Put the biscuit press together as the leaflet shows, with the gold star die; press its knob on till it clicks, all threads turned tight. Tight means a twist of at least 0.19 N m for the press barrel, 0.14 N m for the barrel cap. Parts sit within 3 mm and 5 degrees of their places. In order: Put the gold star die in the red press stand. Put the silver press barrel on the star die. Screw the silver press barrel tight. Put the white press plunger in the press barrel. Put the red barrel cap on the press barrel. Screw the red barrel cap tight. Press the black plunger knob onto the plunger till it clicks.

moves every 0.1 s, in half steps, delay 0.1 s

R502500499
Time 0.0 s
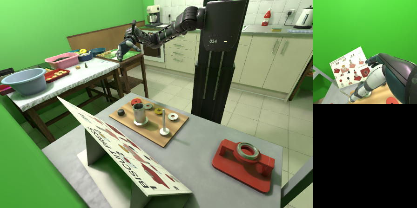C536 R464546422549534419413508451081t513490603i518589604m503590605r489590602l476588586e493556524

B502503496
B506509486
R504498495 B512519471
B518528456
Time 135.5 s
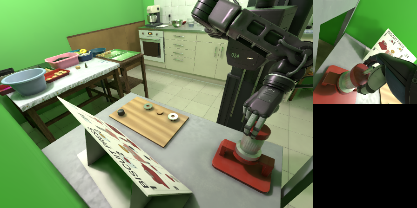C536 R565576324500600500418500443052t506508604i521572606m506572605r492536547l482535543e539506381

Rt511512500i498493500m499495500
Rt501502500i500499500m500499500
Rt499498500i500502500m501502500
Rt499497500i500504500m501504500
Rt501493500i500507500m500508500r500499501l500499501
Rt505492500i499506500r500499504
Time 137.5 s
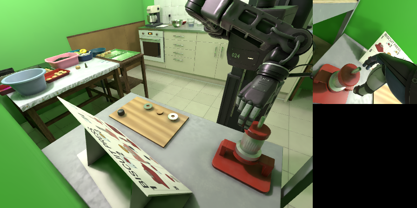C536 R555570329496600504423500436054t512504604i520571606m505571606r492534555l482533550e530502388

R401524563509484508500t500501500i500500499e430492566
R400526565511484509500t501506500i500496500m500495499r500500499l501500499e450472566
R401524563510484510500t500502500i500499500m500499500r500500501l501500500e455472566
R403524564510484510500t501509500i500495500m500496500r500500499l500500499e450490570
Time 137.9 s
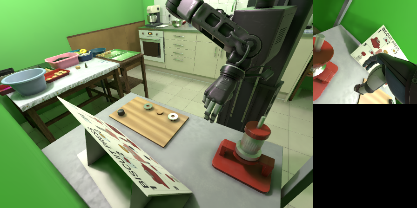C536 R538574340491599509430500429048t513508604i520570605m505568605r492534555l482533550e520500398

R402524561510484510500t499500500i500501500m500502500r500500501l500500501e449502572
R401526563510484510500t500499500i500501500e452506574
R402524561510484510500
R404524562507484511500e450528587
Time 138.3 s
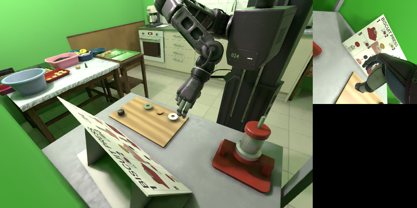C536 R515580354482597514439500420047t513510604i520569605m505570605r492534556l482533550e508499416

R404524562507484511500e449542595
R403524564507484511500e451560604
R402524561507484511500e459568606
R401526563506486513500e469566605
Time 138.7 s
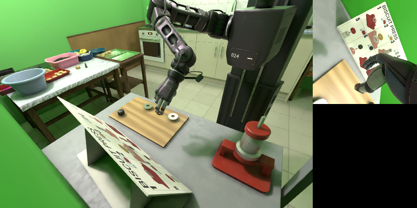C536 R495584366473595517449500414048t513509604i520569605m505570605r492534556l482533551e498510436

R401526563506484513500e482556598
R403524564505484515500e493544588
R404524562506484513500e498542582
R404524562506484513500e503538571
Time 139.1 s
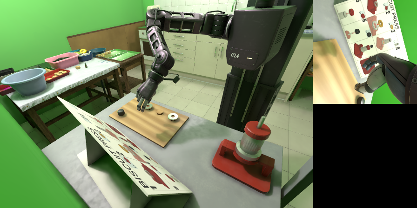C536 R475590379463591517458500409048t513509604i520569605m505570605r492534556l482533551e496519453

R402524561505484515500
R401524563504484514500e508532558
R407524561504484514500
R408524560504484514500
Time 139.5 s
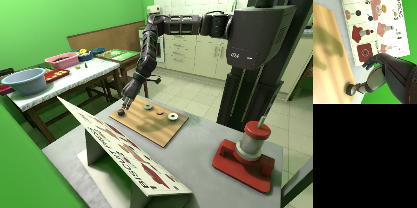C536 R458594389455588516467500406048t513509604i520569605m505570605r492534556l482533551e497524462

R432526546503486511500
R457530530502490508500
R483522513501494505500
R496510502
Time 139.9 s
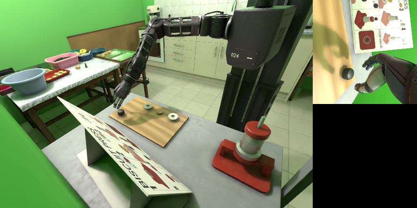C536 R445600398448584513476500403048t513509604i520569605m505570605r492534556l482533551e498528466

R501500498
hold
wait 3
R504498498
hold
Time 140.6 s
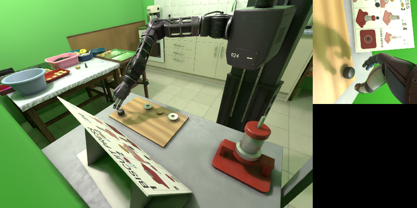C536 R444600398447584513476500403048t513509604i520569605m505570605r492534556l482533551e498529466

R504498498
hold
hold
R502514497
R502530497
